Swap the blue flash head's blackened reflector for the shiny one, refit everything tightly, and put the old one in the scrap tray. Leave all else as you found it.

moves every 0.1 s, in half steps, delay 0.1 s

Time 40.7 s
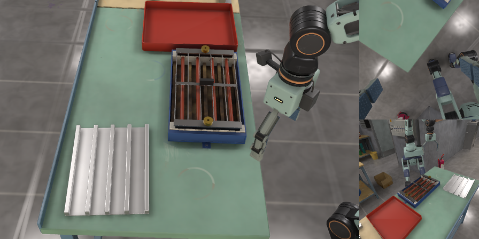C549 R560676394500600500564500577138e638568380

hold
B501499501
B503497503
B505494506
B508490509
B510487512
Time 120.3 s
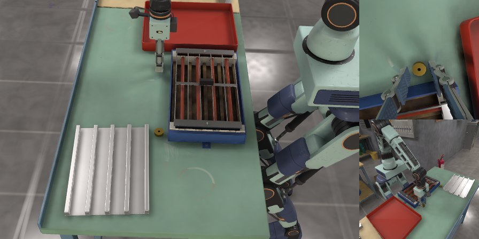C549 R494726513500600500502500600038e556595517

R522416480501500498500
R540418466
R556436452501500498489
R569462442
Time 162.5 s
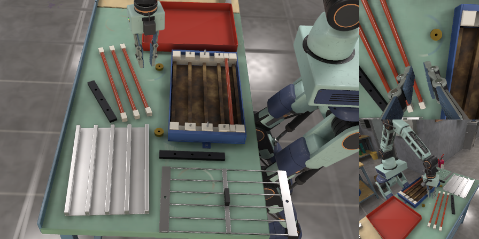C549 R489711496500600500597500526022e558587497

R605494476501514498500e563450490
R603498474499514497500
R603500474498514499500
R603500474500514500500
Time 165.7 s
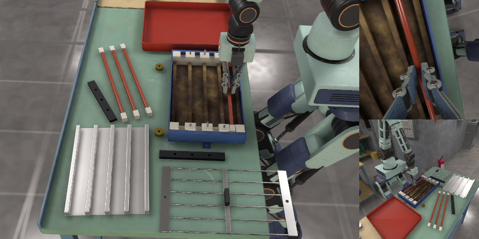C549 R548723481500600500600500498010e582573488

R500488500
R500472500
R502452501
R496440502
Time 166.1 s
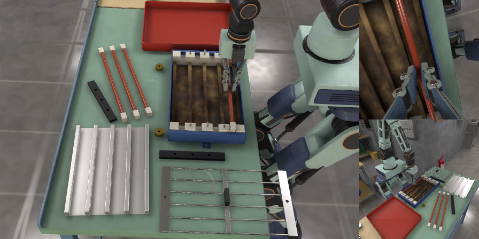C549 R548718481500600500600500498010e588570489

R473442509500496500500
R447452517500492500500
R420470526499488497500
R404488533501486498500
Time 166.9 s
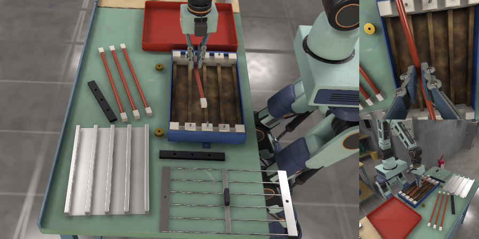C549 R518707491501600500599499514010e580573493

R398502536499484502500
R400506532499484502500
R404522530501486503500
R409540528501486503500
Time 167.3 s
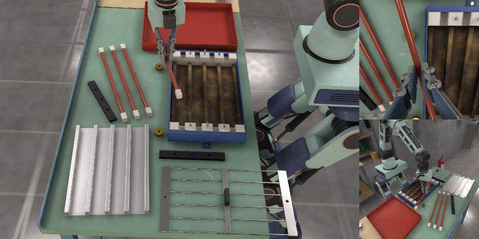C549 R494709500501600500596499527010e562585499

R434568523501490503500
R458586514501494503500
R482576506
R496560500501498503500
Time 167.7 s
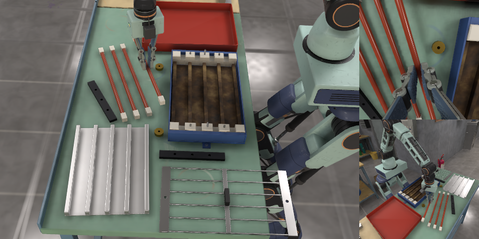C549 R484725504501600500595499532010e549597501

R501538498
R501524498
hold
R503504499
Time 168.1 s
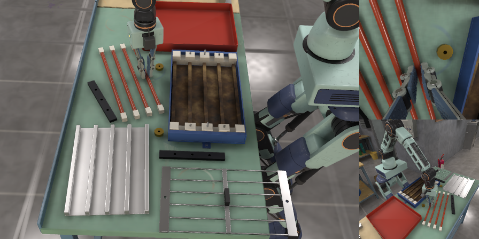C549 R484730503500600500595500533010e547600501

R502504501
hold
R500500500
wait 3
R500500500500500500512
hold
hold
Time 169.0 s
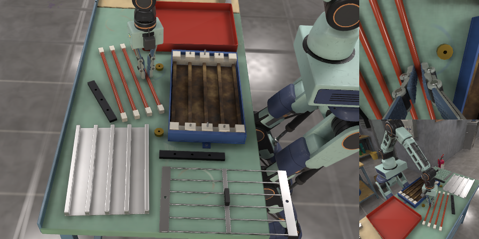C549 R484730503500600500595500532020e547600501

hold
hold
R500486500
R503468499
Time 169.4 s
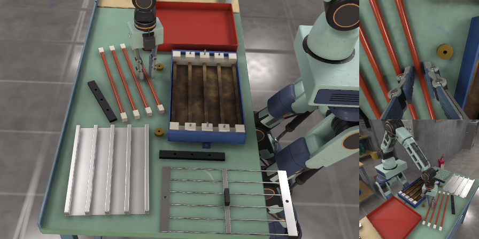C549 R484729504500600500595500532022e547599501

R512442496500502500500
R525422490500506500500
R549424478500510500500
R572444467499516497503
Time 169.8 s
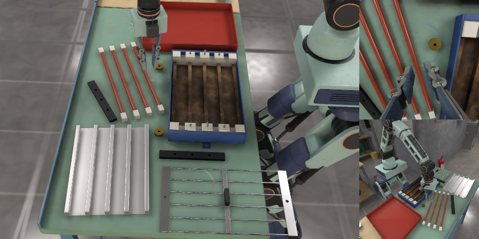C549 R487716502499600500596501530022e553592500

R586470459499518497500
R590488457501520498500
R595496458501520498500
R595498458499520497500
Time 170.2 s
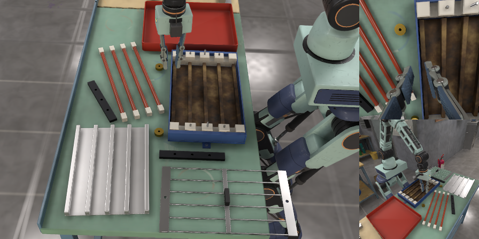C549 R509710492499600500599500514025e571578493

R592500458498520499500
R589500459498520499500
R571500469501514498500
R549500478501510498500
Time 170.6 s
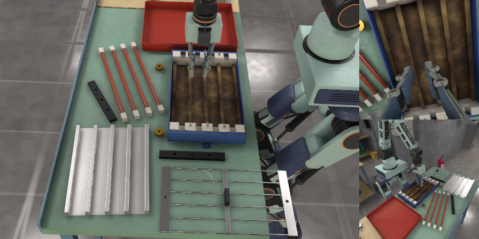C549 R527710483499600500600501500025e582572489

R525500487499506497500
hold
hold
hold
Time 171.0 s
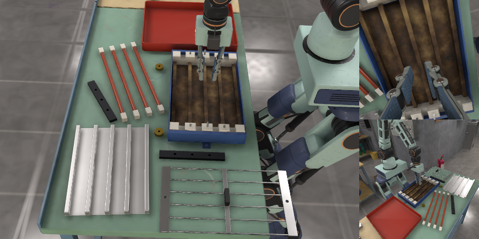C549 R531710482500600500600500498025e584571488

R500522500
R500546500
R500568500
R500572500
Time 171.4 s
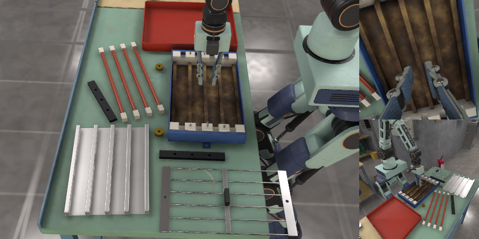C549 R530719482501600500600499498025e577575487

R500558500
R500538500
R500518500
hold
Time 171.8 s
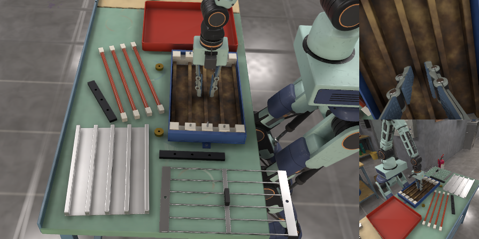C549 R530728482501600500600499498025e569579486

hold
R500498500500500500475
hold
R500500500
hold
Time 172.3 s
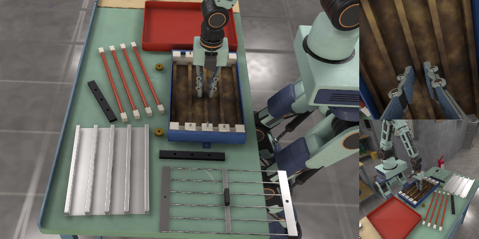C549 R530728482500600500600500498011e569579486

hold
hold
hold
hold
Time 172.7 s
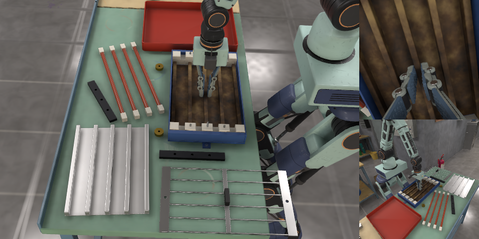C549 R530728482500600500600500498011e569579486

R500482500e515490509
R500458500
R499428502
R500410504500498500500
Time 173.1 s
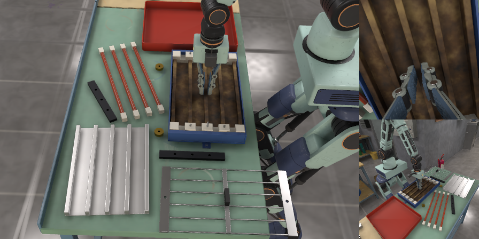C549 R530722482501600500600499498011e576575488

R496420526500486500500
R492444551500472500500
R486470579500458500500
R484484598500448500500
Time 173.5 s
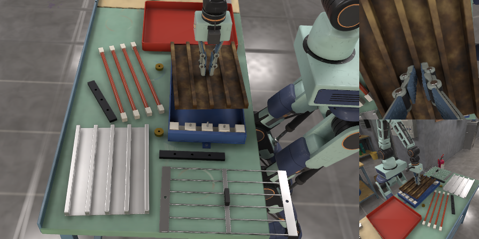C549 R529707489500600500599500513011e586571493

R485494608500444500500
R484498610502444501500
R485500608502442501500
R485500608502440501500
